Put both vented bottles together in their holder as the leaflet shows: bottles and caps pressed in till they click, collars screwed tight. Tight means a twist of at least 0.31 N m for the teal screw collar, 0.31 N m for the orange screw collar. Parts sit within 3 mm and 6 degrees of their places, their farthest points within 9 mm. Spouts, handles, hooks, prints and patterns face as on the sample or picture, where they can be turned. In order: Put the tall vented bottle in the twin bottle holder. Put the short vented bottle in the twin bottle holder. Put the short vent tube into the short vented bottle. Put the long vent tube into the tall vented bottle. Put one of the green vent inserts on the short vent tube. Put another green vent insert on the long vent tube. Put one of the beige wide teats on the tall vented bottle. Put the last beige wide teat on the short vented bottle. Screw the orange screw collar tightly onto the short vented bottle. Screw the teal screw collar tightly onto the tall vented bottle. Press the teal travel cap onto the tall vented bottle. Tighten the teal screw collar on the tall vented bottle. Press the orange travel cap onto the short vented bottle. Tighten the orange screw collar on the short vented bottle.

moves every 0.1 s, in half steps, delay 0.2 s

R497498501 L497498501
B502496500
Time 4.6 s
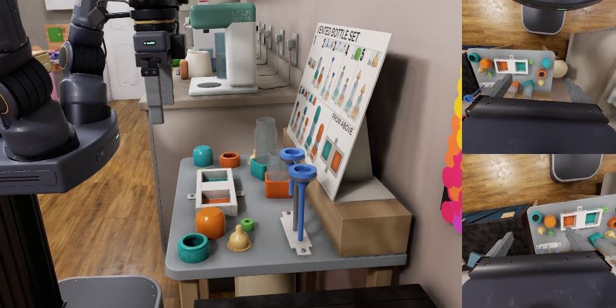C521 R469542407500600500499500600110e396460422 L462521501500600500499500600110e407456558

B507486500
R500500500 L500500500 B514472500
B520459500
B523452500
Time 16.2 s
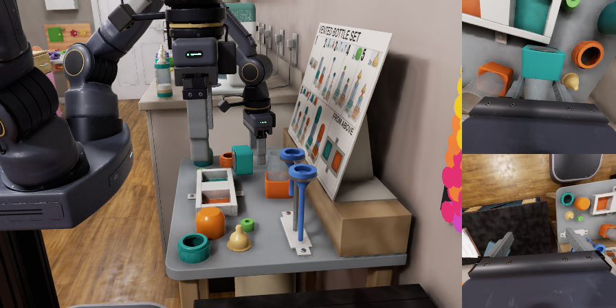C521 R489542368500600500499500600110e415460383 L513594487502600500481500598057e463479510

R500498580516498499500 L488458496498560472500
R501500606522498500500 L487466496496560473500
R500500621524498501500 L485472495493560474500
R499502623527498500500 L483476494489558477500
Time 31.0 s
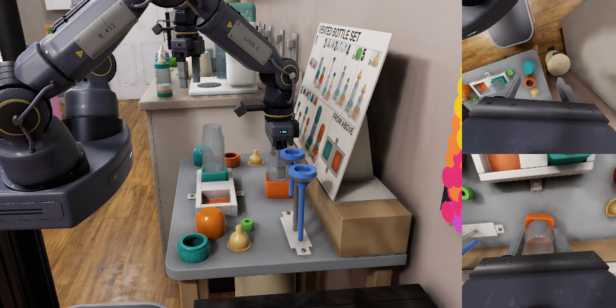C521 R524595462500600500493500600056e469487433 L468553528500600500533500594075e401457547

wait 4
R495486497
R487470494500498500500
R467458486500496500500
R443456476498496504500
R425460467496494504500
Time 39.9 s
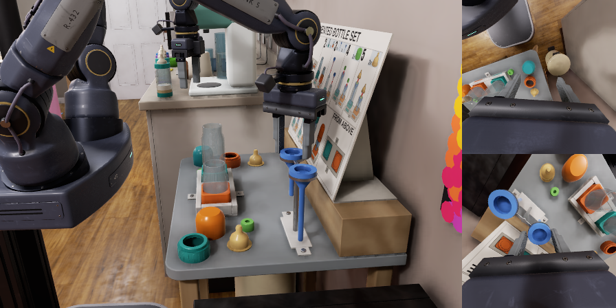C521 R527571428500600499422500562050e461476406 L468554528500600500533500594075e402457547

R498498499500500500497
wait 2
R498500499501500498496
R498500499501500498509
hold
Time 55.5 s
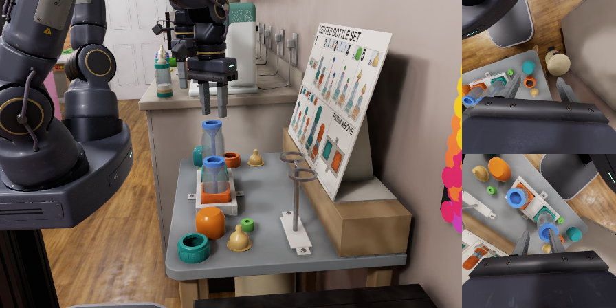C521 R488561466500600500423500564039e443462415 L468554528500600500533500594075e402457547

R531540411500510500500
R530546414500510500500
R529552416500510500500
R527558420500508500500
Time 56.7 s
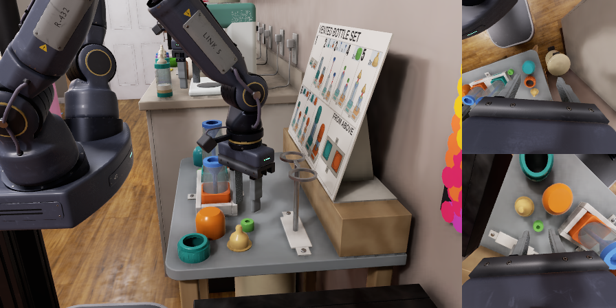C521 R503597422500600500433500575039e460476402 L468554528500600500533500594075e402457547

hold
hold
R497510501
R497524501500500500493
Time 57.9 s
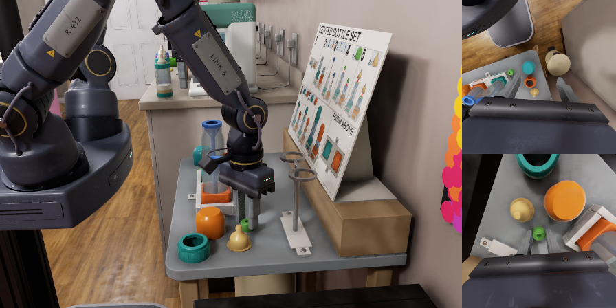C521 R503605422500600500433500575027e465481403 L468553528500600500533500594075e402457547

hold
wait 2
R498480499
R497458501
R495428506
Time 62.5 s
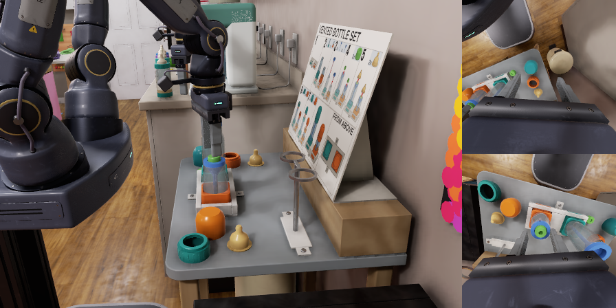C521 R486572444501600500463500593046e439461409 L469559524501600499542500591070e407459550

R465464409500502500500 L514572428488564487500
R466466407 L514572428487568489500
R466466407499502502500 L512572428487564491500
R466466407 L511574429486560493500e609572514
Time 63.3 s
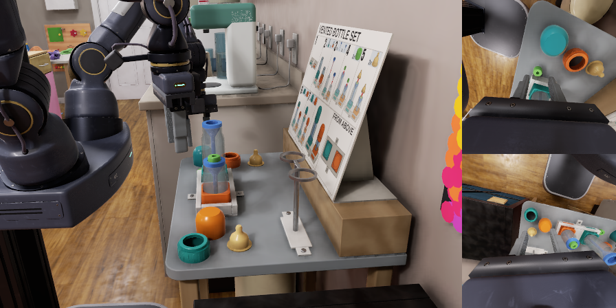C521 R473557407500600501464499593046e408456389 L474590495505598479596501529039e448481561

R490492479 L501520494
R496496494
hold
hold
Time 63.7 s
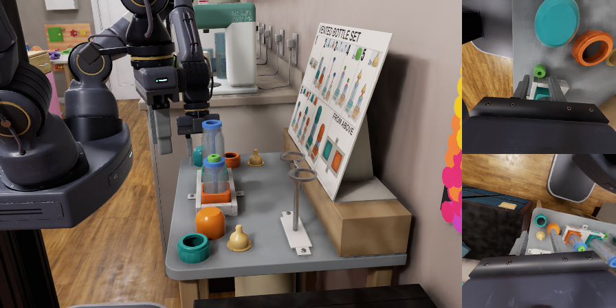C521 R469553397500600501464499593046e401457387 L476599489503597477598501518039e458489558

R497500501500502500500
hold
hold
hold
hold
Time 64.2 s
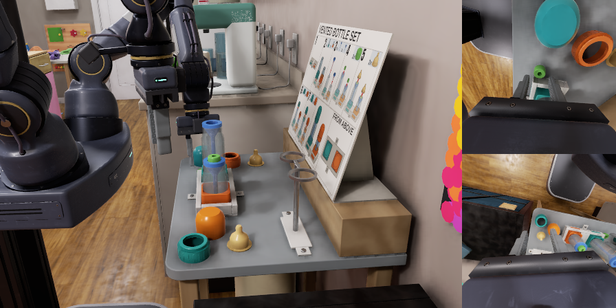C521 R469553397500600500465500594046e401457387 L476600489504597477598501518039e458489558

hold
L498500504
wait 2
L498498499
hold
L498506499
L498518499
L498524499498500499493
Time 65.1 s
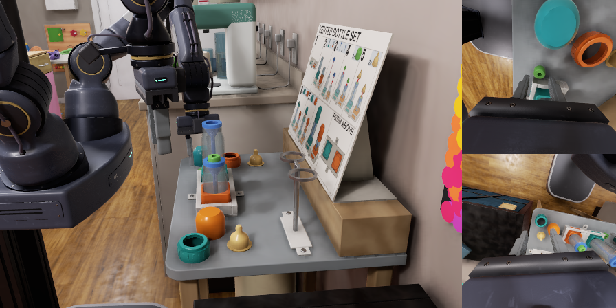C521 R469553397500600500465500594046e401457387 L475600490504597477598501518039e458489559

L499522502
L497516501
hold
hold
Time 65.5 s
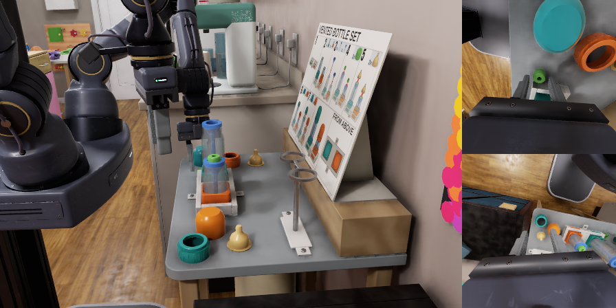C521 R469553397500600500465500594046e401457387 L476604490504597476598501518039e461492558

L498498499500500500493
hold
L500498500500500500493
hold
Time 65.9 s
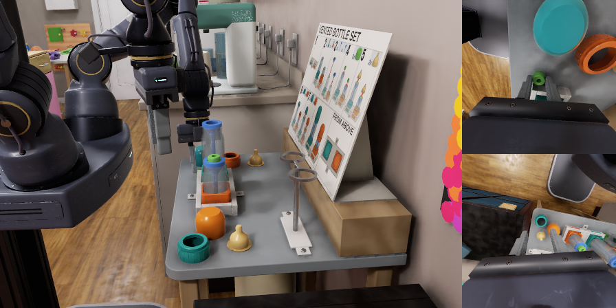C521 R469553397500600500465500594046e401457387 L475605490504597476598501518027e461492557

hold
L497500501
hold
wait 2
L498480499
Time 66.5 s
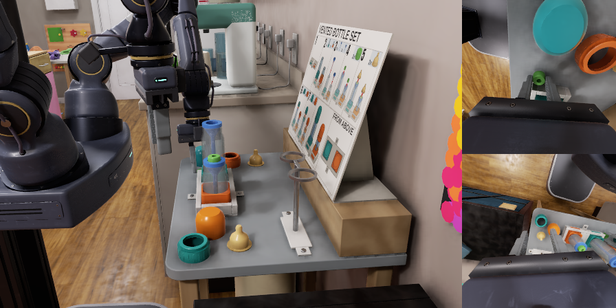C521 R469553397500600500465500594046e401457387 L476605490504597476598501518026e461492557

L498458499
R497498501 L500430500
L501410498e443456520
L501396498e436456520
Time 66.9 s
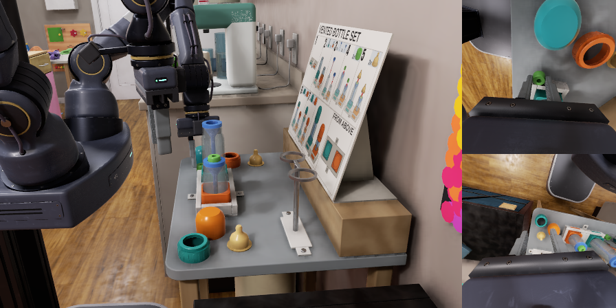C521 R469553397500600500465500594046e401457387 L476599490504597476598501518026e459489558

L503390495e435456514
L504392491e441460506
L507392486e449464499
L511404479500500500500e468474493
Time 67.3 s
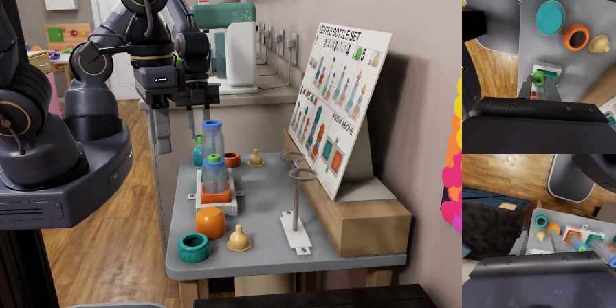C521 R469553397500600500465500594046e401457387 L476578489504597476598500518026e446480562

L517418471
L527448455
L532480445
L530504450
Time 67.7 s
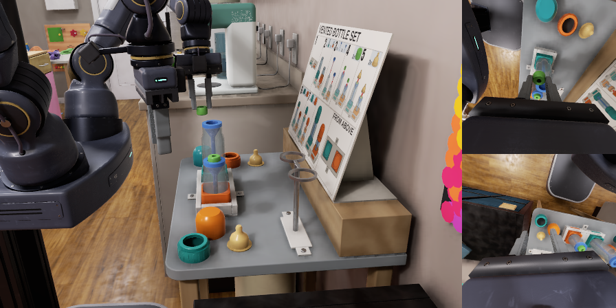C521 R469553397500600500465500594046e401457387 L479559484504597476598500518026e438474560

L522512466
R497498501 L511510483
hold
hold
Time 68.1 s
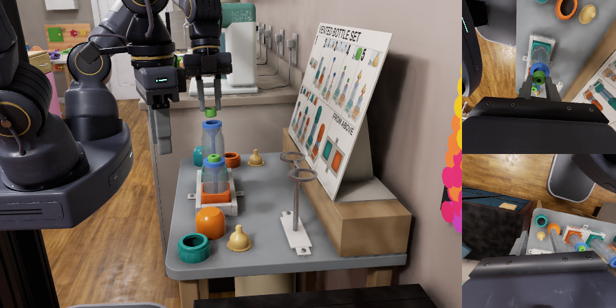C521 R469553397500600500465500594046e401457387 L485559474504597476598501518026e448476555

L497498501
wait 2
L497508501
L497516501498498499500
L498516499498492499500
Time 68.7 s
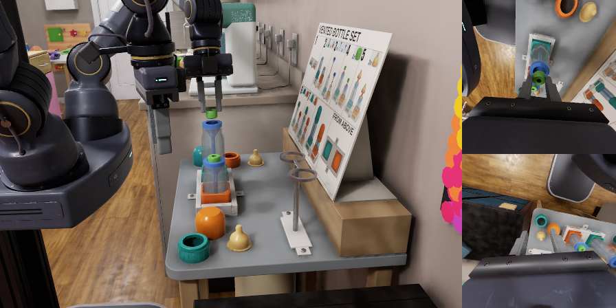C521 R469553397500600500465500594046e401457387 L485560474504597476598500518026e449477554

L500512500500484500500
L498508499500474500500
L498506499500466500500
L497508501500462500500
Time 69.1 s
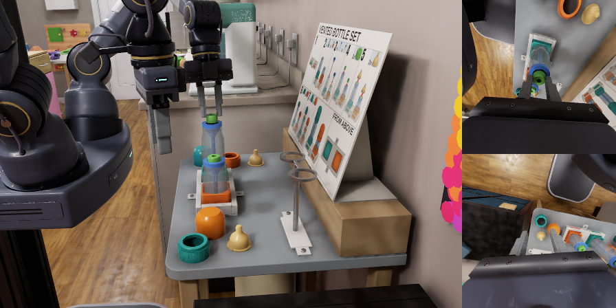C521 R469553397500600500465500594046e401457387 L485563474506597476597500524026e450477553

L497510501500466500500e497490487
L497512501500478500500
L498512499
L497510501
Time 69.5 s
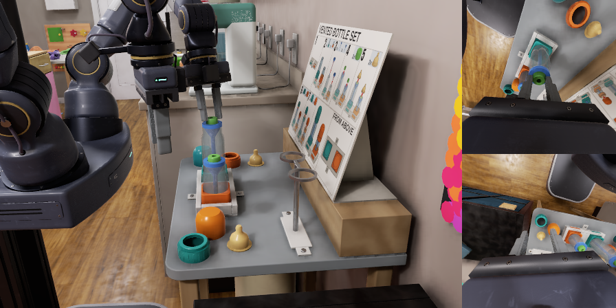C521 R469553397500600500465500594046e401457387 L485565474512597478588500548026e448473550

hold
hold
L497504501
L497500501502500501519
hold
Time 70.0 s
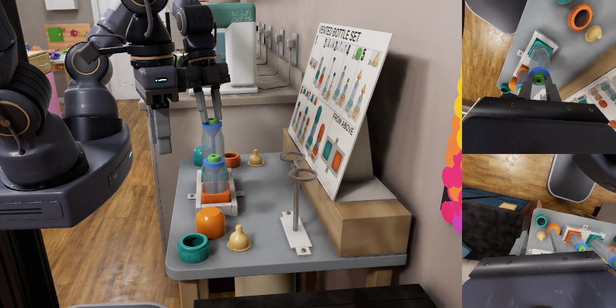C521 R469553397500600500465500594046e401457387 L485565474513597478586500551026e448473550

hold
hold
hold
hold
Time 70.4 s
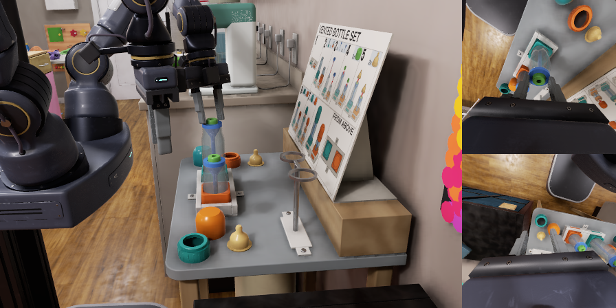C521 R469553397500600500465500594046e401457387 L485565474512597479586500551045e448473549

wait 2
L499480502500500500504
L500464504
L510460516500498500500
L522470531503494504500
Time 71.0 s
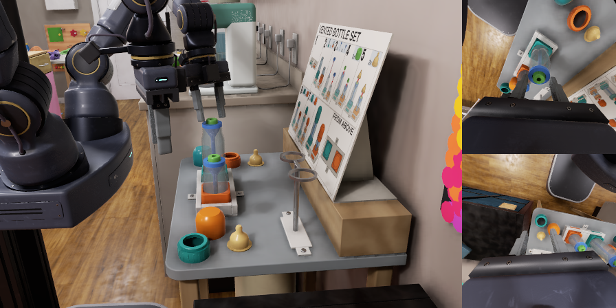C521 R469553397500600500465500594046e401457387 L485563474512597479586500551045e447473550

L538490553506488505500
L552514571512482508500
L555534577513478509500
L555546577515476510500
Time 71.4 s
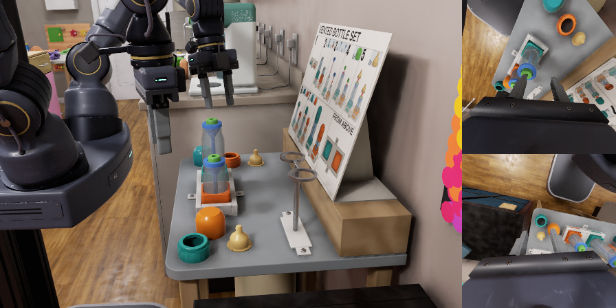C521 R469553397500600500465500594046e401457387 L492559482511598483583501556049e444472552

L552556575514476512500
L549562572513476511500e544542506
L546570565510480507500e545548509
L539578556508486506500
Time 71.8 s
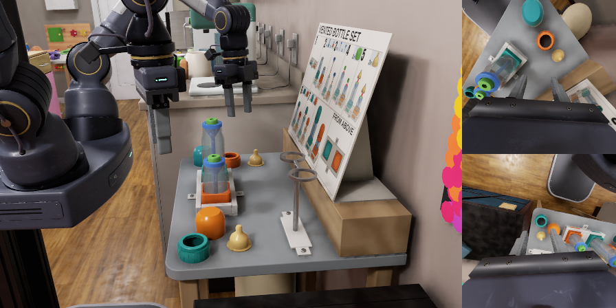C521 R469553397500600500465500594046e401457387 L504569498504600494572501570049e451477553

L530586542504490504500
L522588531504494502500
L512572517
L504548506
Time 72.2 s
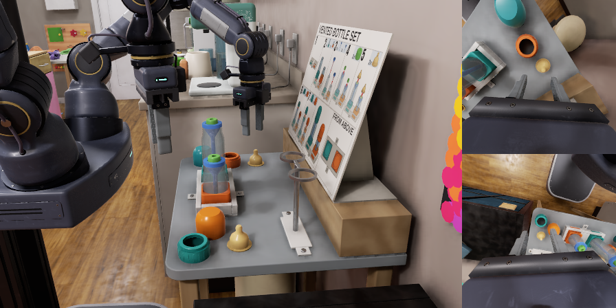C521 R469553397500600500465500594046e401457387 L512587509500600499564501577049e460488554

L499524502500498500500
hold
L498498499
hold
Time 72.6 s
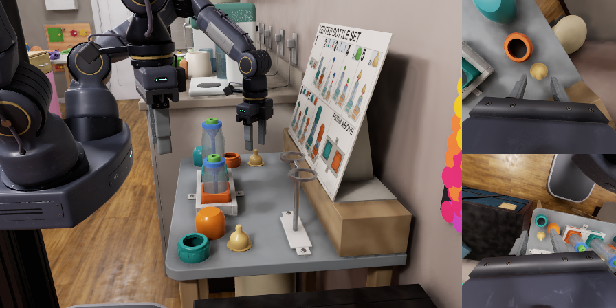C521 R469553397500600500465500594046e401457387 L513596510499600500563501577049e464493554

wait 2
L498512499
L498526499
L498542499
L498548499501500498497e518530500
L497540501
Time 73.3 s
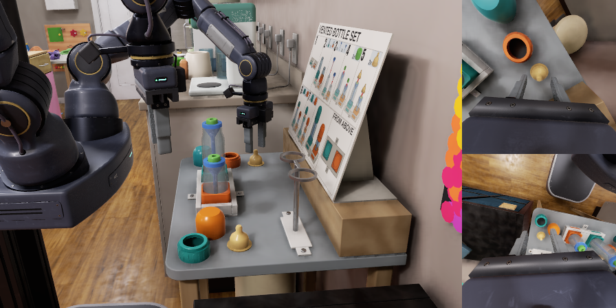C521 R469553397500600500465500594046e401457387 L513598510499600500563501577049e466495553

L497524501
L499510502
L498502499500500500497
hold
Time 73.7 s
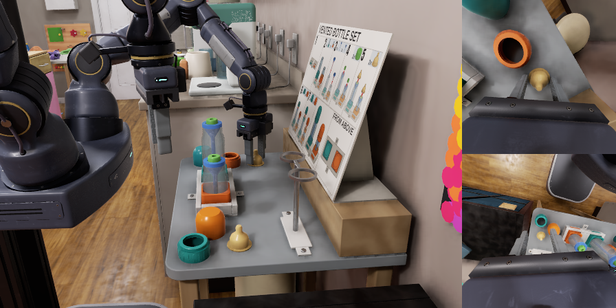C521 R469553397500600500465500594046e401457387 L513607510500600500563500577046e469500553

L498498499500500500497
hold
L499498502500500500497
hold
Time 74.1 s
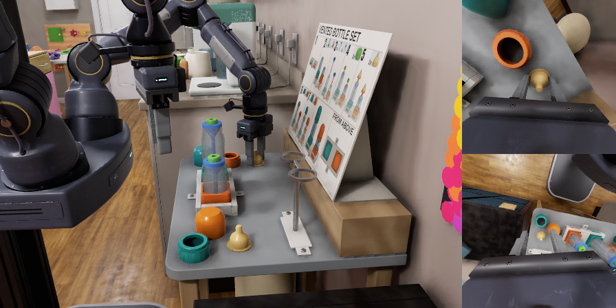C521 R469553397500600500465500594046e401457387 L513607510500600500563500577040e469500553

L497498501500500500497
hold
hold
hold
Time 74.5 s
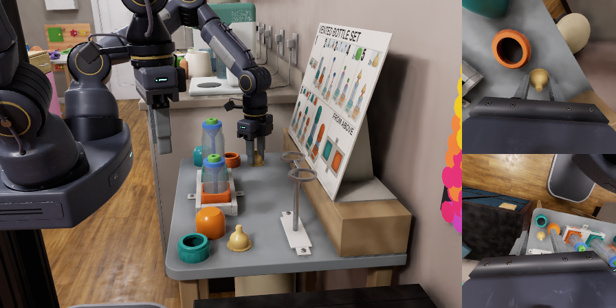C521 R469553397500600500465500594046e401457387 L513607510500600500563500577036e469500553

L498480499500500500497
L497456496500500500496
L488428487500500500508
L480408477500500500508
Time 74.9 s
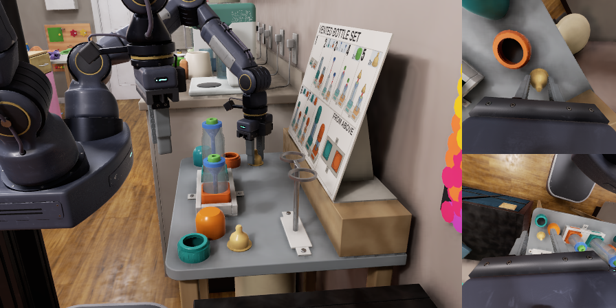C521 R469553397500600500465500594046e401457387 L513606510500600500563500577034e468499553

L471398465
L466402456500500500508e464450491
L459408448
L454412444499500502508
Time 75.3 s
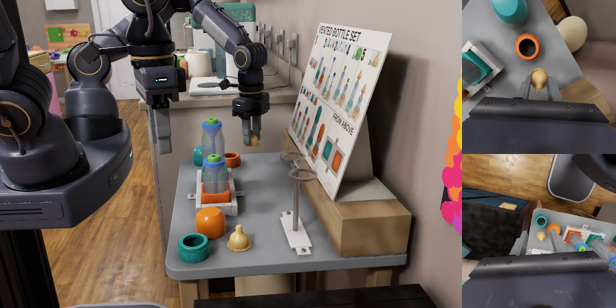C521 R469553397500600500465500594046e401457387 L509588506500600500563500577032e462488552

L450418439
L447422436499500502508
L446424433
L446430433
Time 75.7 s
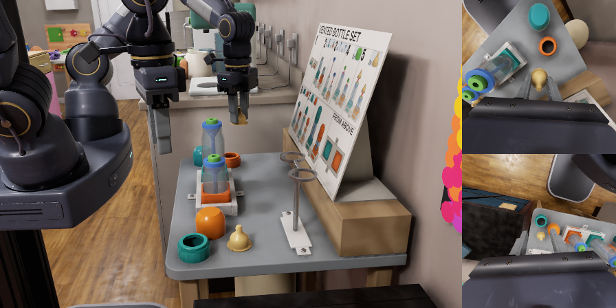C521 R469553397500600500465500594046e401457387 L500570494500600500563500577031e454478548

L449446436
L456466444
L469492460500500500500
L479512479500500500508e513506491
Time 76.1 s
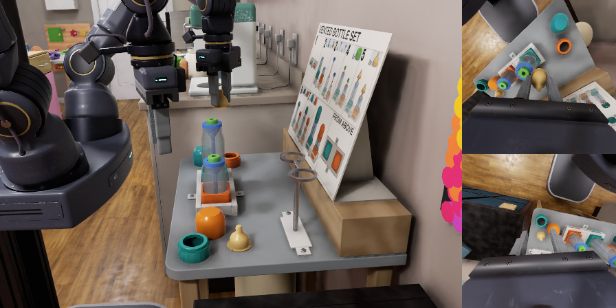C521 R469553397500600500465500594046e401457387 L489556480500600500563500577030e449471542

L490516493
hold
hold
L499500502500500500508
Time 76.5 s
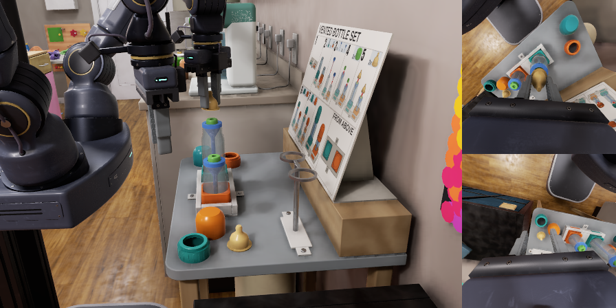C521 R469553397500600500465500594046e401457387 L485556474499600500563500577029e451472540

hold
hold
L497510501
L497522501500500500508
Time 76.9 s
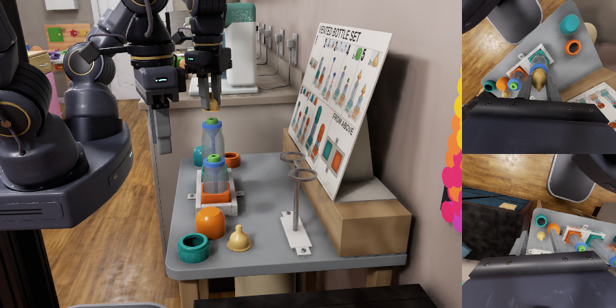C521 R469553397500600500465500594046e401457387 L485557474499600500563500577028e451472540

L497528501
L497524501
L497518501
L497514501
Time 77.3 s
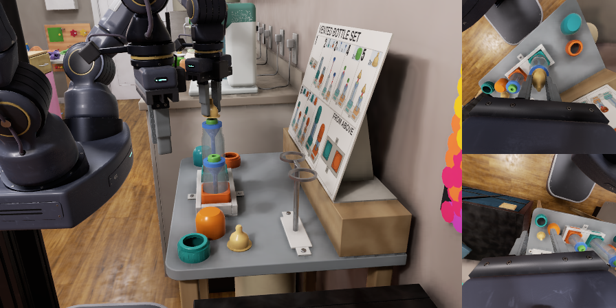C521 R469553397500600500465500594046e401457387 L485561474499600500563500577027e453473539

L497512501
L497516501
hold
L499516502500500500500
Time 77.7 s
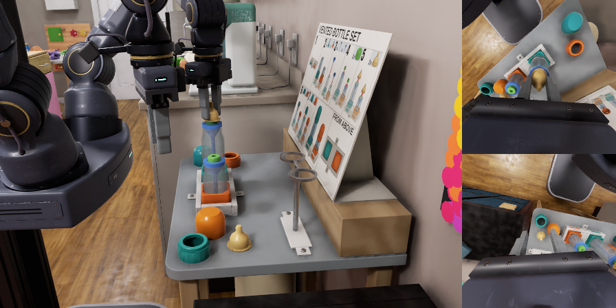C521 R469553397500600500465500594046e401457387 L485562474500600500563500577028e453473539

hold
hold
hold
L496508503
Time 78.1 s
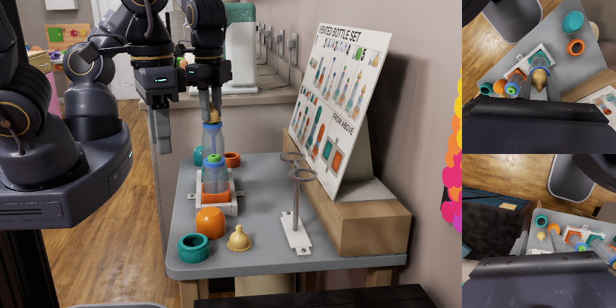C521 R469553397500600500465500594046e401457387 L485563474500600500563500577028e454473539

hold
hold
hold
L496508503499500502508
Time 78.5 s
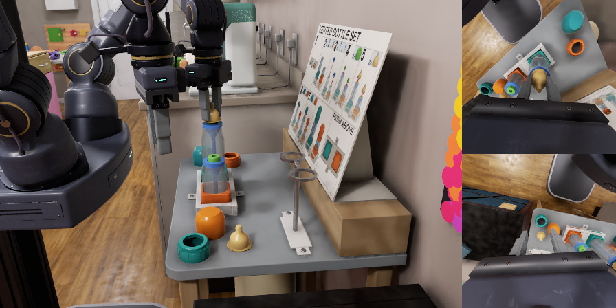C521 R469553397500600500465500594046e401457387 L485563474500600500563500577028e454473539

hold
L496506503500500500509
L496500503
L497496501500500500510
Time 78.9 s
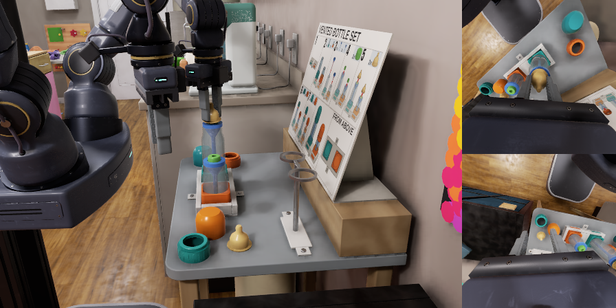C521 R469553397500600500465500594046e401457387 L485564474500600500563500577029e454473539

hold
hold
hold
hold
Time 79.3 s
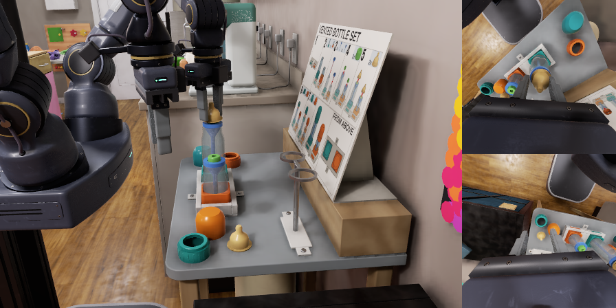C521 R469553397500600500465500594046e401457387 L485563474500600500564500577039e453473539

L497498501500500500497
hold
hold
hold
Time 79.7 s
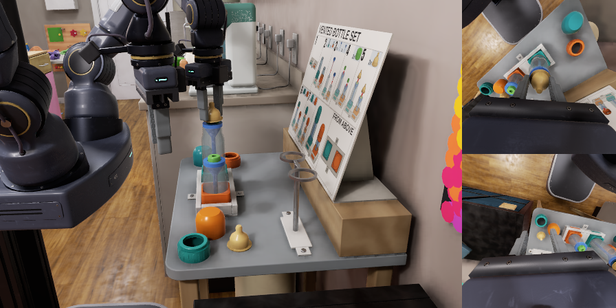C521 R469553397500600500465500594046e401457387 L485563474500600500563500577039e453473539

hold
L497500501500500500497
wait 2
L499498502
hold
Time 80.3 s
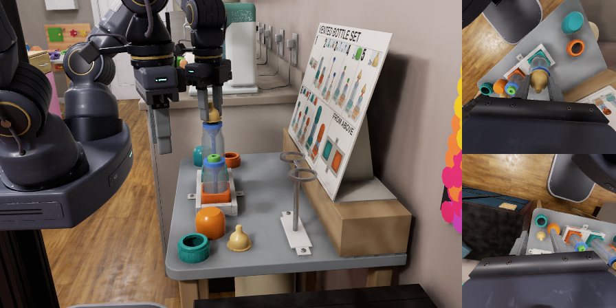C521 R469553397500600500465500594046e401457387 L485563474500600500563500577035e453473539

hold
L497498501498500499497
L496498503497496501496
L498500504497488501509
L499502502500484500500
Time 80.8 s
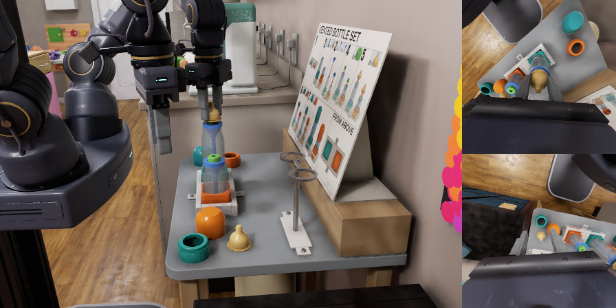C521 R469553397500600500465500594046e401457387 L485563474500600499563501577034e453473539

L498504499500482500497
L498504499500484500500
L497504501
hold
